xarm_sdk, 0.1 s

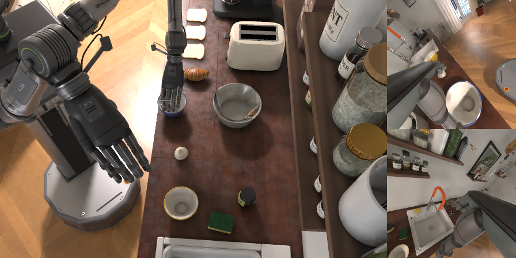R 754 38 766, 9 11 -99, 99 -10 8, 114, tips 18 -13 147, 25 124 148, 5 125 149, -15 125 145, -33 123 122. L 325 454 134, 1 1 -100, -64 77 0, 114, tips 17 43 126, 25 -153 127, 5 -150 130, -15 -152 125, -36 -147 101. Camera 1125 -89 1449, -39 33 -86, 66 75 -1
right.set_servo_cartesian([754.4, 37.7, 765.7, 175.5, -7.1, 84.7])
right.set_gripper_position(850)
right.move_thumb(17.8, -12.7, 147.0)
right.move_index(25.1, 124.1, 148.4)
right.move_middle(4.7, 124.7, 149.1)
right.move_ring(-14.9, 125.1, 144.7)
right.move_little(-33.4, 123.0, 122.4)
left.set_servo_cartesian([325.5, 453.9, 133.6, 180.0, 0.5, -140.0])
left.set_gripper_position(850)
left.move_thumb(17.2, 43.2, 126.5)
left.move_index(25.4, -152.9, 126.8)
left.move_middle(4.7, -150.5, 129.5)
left.move_ring(-15.1, -151.9, 125.1)
left.move_little(-36.1, -147.2, 101.2)

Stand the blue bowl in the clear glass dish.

right.move_thumb(17.7, -12.6, 147.0)
left.set_servo_cartesian([325.5, 454.0, 133.5, 180.0, 0.5, -140.0])
left.move_thumb(18.2, 44.2, 124.4)
left.move_index(25.3, -154.7, 125.2)
left.move_middle(4.7, -154.7, 126.7)
left.move_ring(-15.1, -155.7, 121.8)
left.move_little(-36.6, -149.6, 98.0)
